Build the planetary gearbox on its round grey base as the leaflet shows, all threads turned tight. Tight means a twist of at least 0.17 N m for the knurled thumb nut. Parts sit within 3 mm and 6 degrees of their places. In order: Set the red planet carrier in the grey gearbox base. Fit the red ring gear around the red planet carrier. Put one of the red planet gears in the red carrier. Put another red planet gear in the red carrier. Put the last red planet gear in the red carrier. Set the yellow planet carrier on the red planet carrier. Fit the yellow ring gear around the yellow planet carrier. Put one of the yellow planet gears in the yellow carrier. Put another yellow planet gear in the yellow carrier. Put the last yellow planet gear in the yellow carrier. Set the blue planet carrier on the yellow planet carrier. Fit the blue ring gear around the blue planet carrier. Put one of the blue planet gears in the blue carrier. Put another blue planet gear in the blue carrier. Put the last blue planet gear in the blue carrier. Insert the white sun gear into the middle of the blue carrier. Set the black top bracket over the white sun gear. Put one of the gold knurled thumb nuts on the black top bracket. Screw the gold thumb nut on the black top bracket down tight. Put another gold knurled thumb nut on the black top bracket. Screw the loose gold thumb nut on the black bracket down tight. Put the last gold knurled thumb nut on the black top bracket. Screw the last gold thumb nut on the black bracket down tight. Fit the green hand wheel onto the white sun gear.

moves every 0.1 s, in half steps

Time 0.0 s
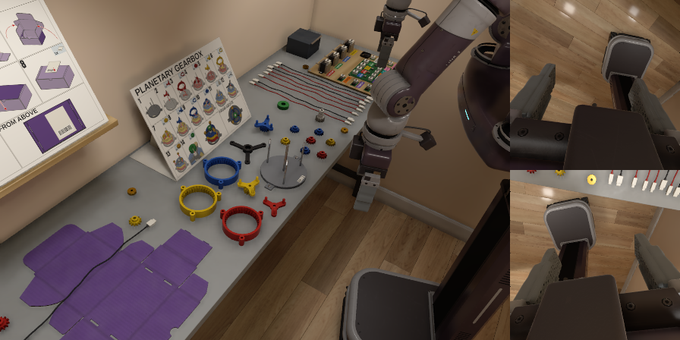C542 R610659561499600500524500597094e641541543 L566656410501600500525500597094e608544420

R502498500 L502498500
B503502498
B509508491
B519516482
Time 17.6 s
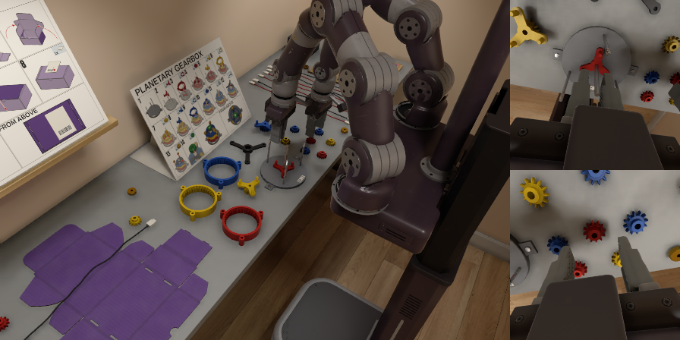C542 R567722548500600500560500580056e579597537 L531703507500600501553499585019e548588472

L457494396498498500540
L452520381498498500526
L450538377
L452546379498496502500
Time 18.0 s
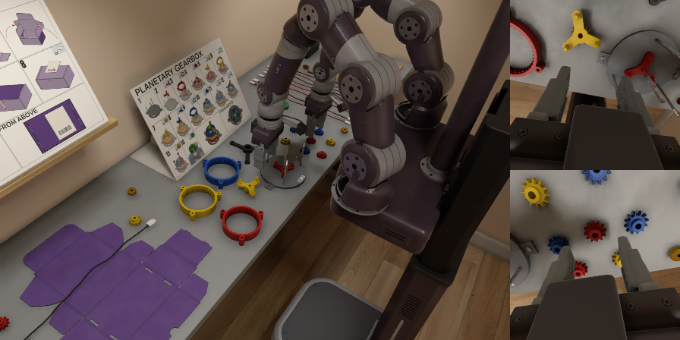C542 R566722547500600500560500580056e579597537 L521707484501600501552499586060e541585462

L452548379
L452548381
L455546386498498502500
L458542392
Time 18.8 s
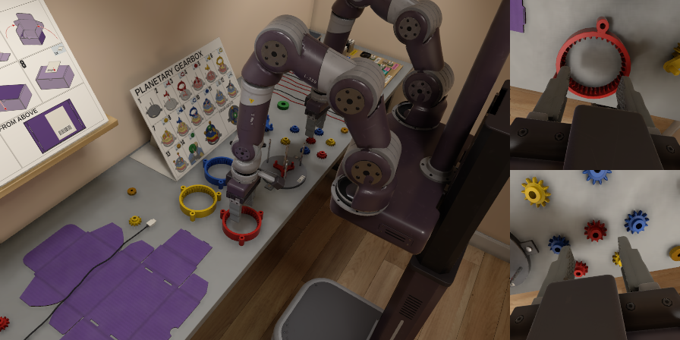C542 R566722547500600500560500580056e579597537 L507721451500600500549500587060e520594445

hold
L502498498
L502502498500500500503
L503518496
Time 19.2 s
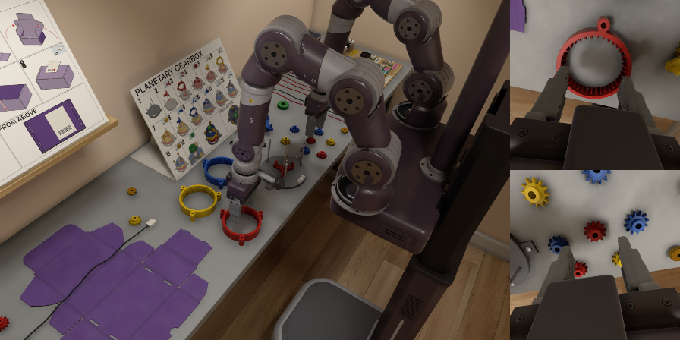C542 R566722547500600500560500580056e579597537 L507721451500600500549500587063e520595445

L505536495
Re500500502 L505542497498500500500e485540508
L502536498
L502520498
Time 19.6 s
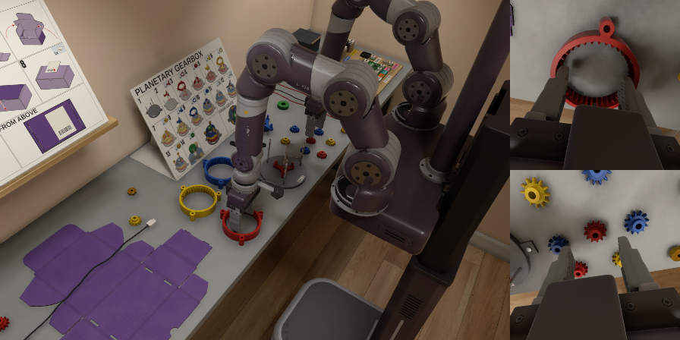C542 R566722547500600500560500580056e579597537 L508730450501600500550500587063e516602446

L502504498500500502514
Le510502498
Le510502498
Le509502497
L500496500
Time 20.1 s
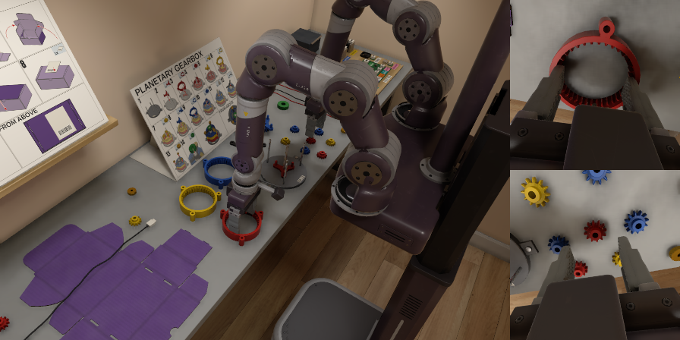C542 R566722547500600500560500580056e579597537 L508730450500600500549500587074e516603446

L500478500
L504454503
L513432518
L524418538500502500500
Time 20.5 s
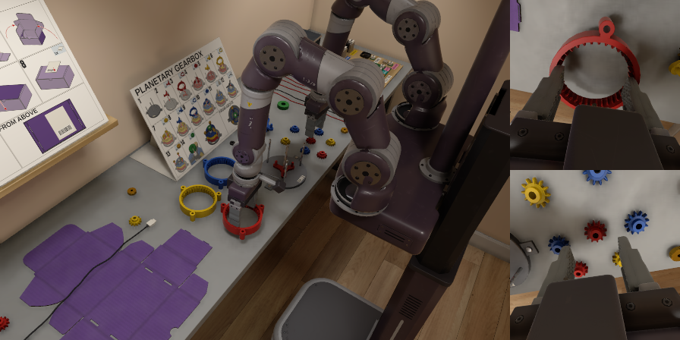C542 R566722547500600500560500580056e579597537 L509722452500600500549500587074e521595446

L539416563
L550426581500504498500
L554430593500504498500
L556434596500504498500
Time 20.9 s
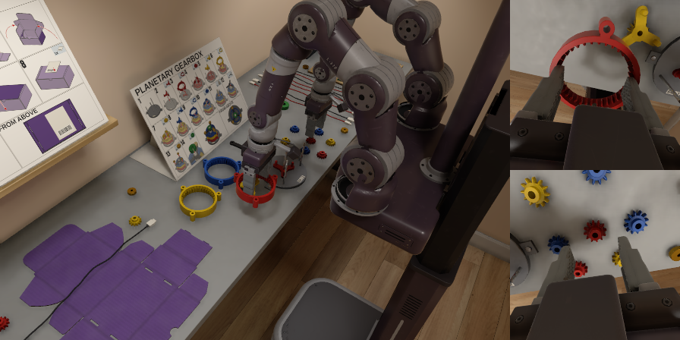C542 R566722547500600500560500580056e579597537 L517706467499600499551501586074e537583450

L558442598502504498500
L561456603502506498500
L565472605
L564482609502504498500
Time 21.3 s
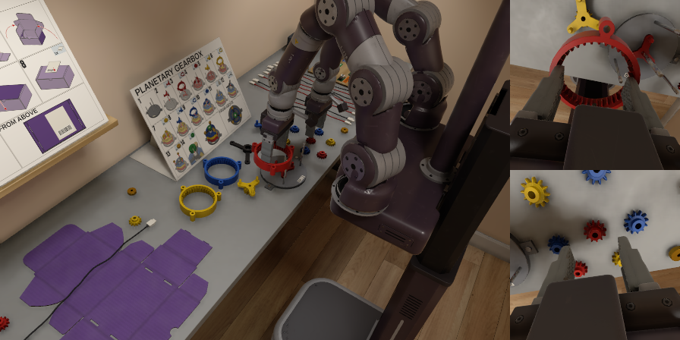C542 R567722547500600500560500580056e579597537 L528697485499600499554501584074e549579457

L561490604502504498500
L555500591
L537518560503502496500
L520532529
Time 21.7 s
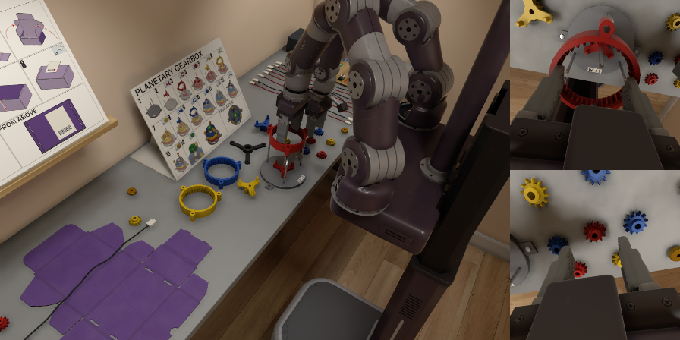C542 R567722548500600500560500580056e579597537 L540697506499600499556501583074e554583467

L507524507
hold
L502500498
hold
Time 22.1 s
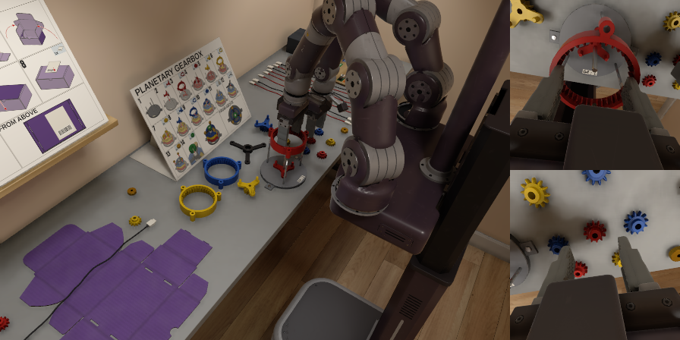C542 R566722548500600500560500580056e579597537 L541700507500600500556500583074e554585469

hold
L500508498500500502500
L500516498
L502518498
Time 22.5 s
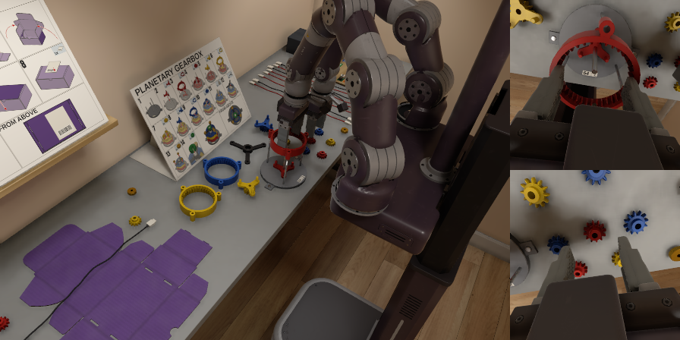C542 R567722548500600500560500580056e579597537 L541702507500600499556501583074e554587470

L500514498
L500512498
L500514498
hold
